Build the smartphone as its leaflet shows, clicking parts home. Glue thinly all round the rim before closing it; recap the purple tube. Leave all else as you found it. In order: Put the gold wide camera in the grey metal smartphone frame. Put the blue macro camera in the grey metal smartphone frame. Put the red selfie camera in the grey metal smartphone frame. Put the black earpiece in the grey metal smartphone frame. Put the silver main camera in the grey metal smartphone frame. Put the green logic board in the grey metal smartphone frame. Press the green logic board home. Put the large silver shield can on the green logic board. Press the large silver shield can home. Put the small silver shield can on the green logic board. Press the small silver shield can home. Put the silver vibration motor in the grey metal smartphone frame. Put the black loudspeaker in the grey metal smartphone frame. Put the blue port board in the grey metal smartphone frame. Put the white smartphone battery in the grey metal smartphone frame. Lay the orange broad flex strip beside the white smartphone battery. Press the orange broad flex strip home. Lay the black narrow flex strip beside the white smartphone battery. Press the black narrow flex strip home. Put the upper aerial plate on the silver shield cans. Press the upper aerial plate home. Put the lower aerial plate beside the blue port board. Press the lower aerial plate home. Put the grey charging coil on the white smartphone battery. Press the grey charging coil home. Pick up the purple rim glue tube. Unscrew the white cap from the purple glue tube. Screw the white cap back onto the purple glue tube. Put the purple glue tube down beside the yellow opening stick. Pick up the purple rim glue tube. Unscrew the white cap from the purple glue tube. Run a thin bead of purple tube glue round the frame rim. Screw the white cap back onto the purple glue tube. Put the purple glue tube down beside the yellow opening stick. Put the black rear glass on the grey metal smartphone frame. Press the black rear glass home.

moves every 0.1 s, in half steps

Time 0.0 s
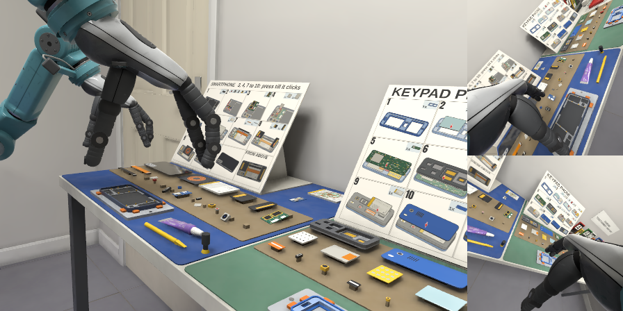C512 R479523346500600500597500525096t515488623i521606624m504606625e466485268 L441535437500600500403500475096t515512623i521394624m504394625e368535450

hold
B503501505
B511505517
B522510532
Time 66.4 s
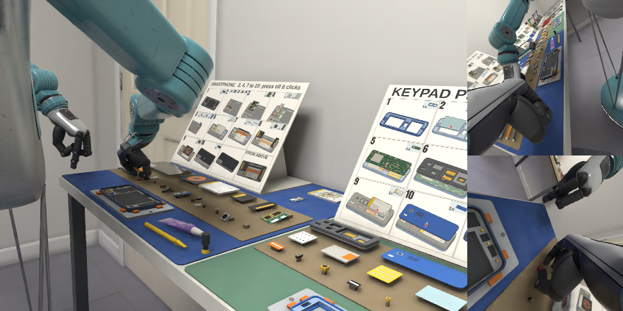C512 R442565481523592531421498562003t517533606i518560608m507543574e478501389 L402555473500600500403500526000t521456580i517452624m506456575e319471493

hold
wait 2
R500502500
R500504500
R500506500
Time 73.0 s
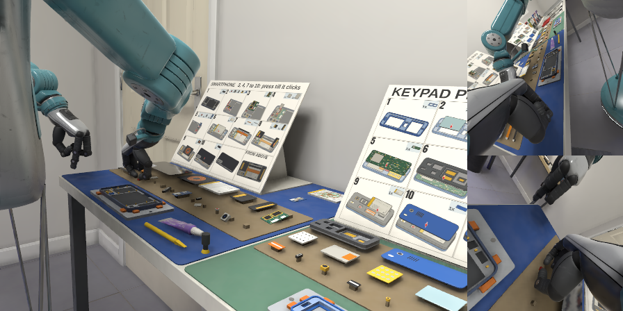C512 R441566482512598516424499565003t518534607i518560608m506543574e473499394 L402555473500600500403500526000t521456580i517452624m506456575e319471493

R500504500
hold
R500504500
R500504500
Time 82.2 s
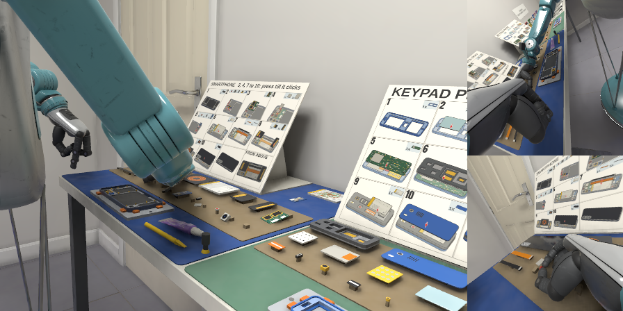C512 R449566480428549550556499583000t518535607i519553608m506544568e474520369 L402555473500600500403500526000t521456580i517452624m506456575e319471493

hold
hold
R500504498503500494500
R498502498509500487500
R498500498507500489500
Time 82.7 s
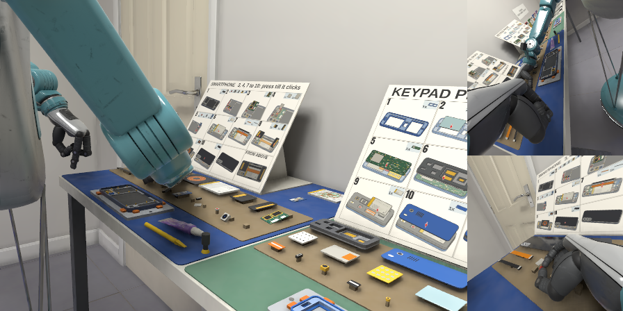C512 R449566481431551551556494582000t518535607i519553608m506544568e473520368 L402555473500600500403500526000t521456580i517452624m506456575e319471493

R500500498
R500502498
hold
hold
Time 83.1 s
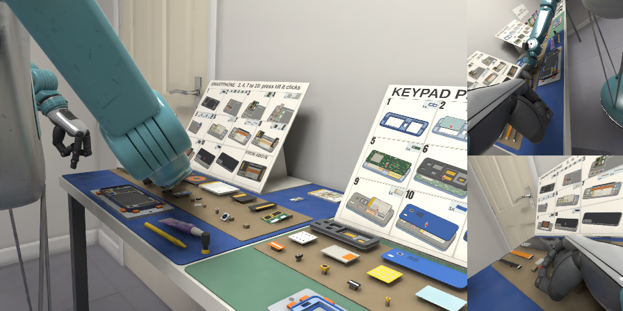C512 R449566480432552552556492582000t518535607i519553608m506544568e473521368 L402555473500600500403500526000t521456580i517452624m506456575e319471493

hold
hold
Rt500502499i500499499
Rt499500500i500499500
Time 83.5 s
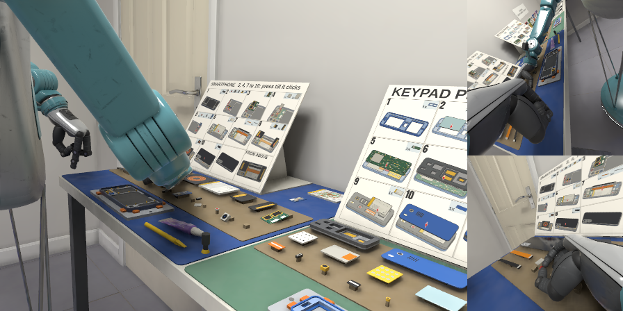C512 R449566480432552552556492582000t518535607i519554608m506544568e473521368 L402555473500600500403500526000t521456580i517452624m506456575e319471493

Rt500499500i500501500
Rt500498500i500502500
Rt500497500i500503500
Rt500495501i500504500
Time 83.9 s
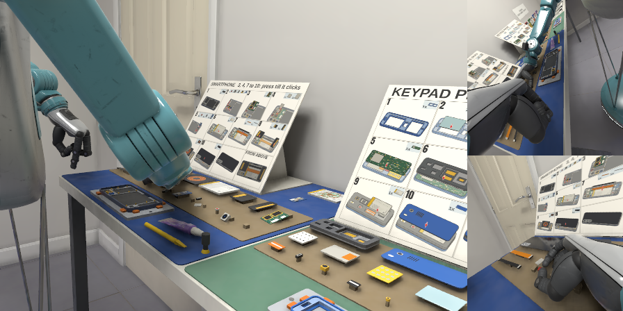C512 R449566480432552552556492582001t519534607i519555608m506544568e473521368 L402555473500600500403500526000t521456580i517452624m506456575e319471493

Rt500495501
Rt500495500
Rt499497500
Rt499498500
